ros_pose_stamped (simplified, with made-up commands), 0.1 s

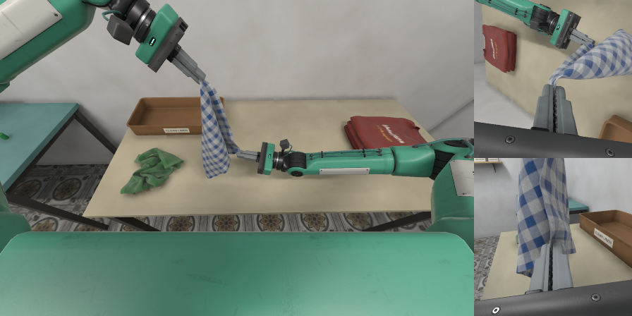R 480 -12 1005, 21 98 0, 97 -21 14, 2. L 510 93 1283, 0 -66 -75, 3 75 -66, 2. Base. Head 0 55. Camera 128 0 1485, 57 0 -82, 0 -100 0
right_pose: {position: {x: 0.4799, y: -0.0124, z: 1.0055}, orientation: {x: -0.518, y: -0.481, z: -0.580, w: 0.405}}
right_gripper: {position: 0.0018}
left_pose: {position: {x: 0.5097, y: 0.0933, z: 1.2831}, orientation: {x: 0.016, y: 0.937, z: -0.350, w: 0.005}}
left_gripper: {position: 0.0020}
base: {forward: 0.0000, left: 0.0000, turn_left: 0.000}
head: {pan: 0.001, tilt: 0.958}

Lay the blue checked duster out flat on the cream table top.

right_pose: {position: {x: 0.4787, y: -0.0245, z: 1.0080}, orientation: {x: -0.459, y: -0.513, z: -0.578, w: 0.439}}
right_gripper: {position: 0.0000}
left_pose: {position: {x: 0.5072, y: 0.0936, z: 1.2811}, orientation: {x: 0.021, y: 0.935, z: -0.354, w: 0.007}}
left_gripper: {position: 0.0048}
base: {forward: -0.0001, left: 0.0002, turn_left: 0.000}
